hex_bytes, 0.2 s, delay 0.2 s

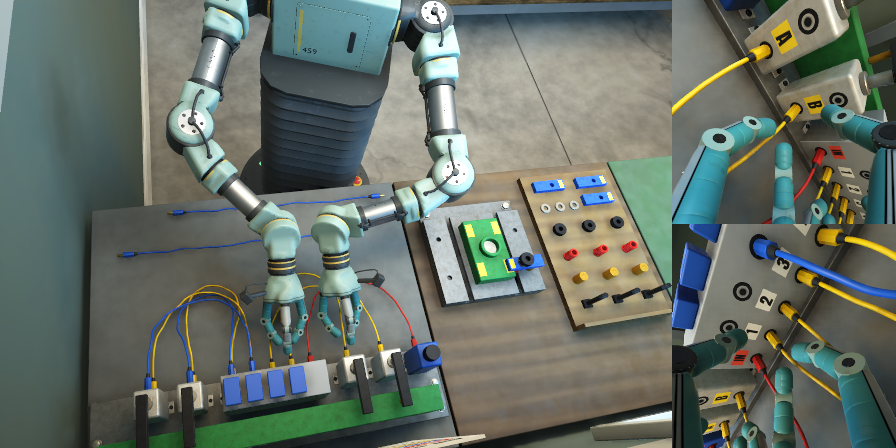R 34 1071 224, 11 54 -84, -5 84 53, 38, tips 0 -46 146, 15 8 147, -15 9 146. L 164 1072 247, 19 54 -82, 14 -84 -52, 38, tips 0 47 146, 15 -8 147, -15 -9 147. Base. Camera 1134, 12 90 43, 99 -13 0

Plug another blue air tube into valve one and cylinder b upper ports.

9658097286D88B0943BAB8008008008008008008008008008447C17019288BB6C9BA5800800800800800800800800800800800800
